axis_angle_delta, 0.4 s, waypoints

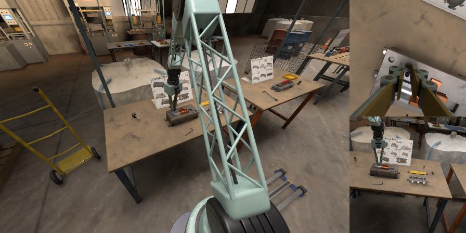R 828 -179 111, 0 0 -100, 26 -97 0, 14. Base. Camera 56 174 775, 67 -32 -67, -43 -90 0

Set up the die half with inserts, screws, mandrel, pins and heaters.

position: -0.1 0.3 0.0; rotation: 0.00 -0.01 1.00 15.9
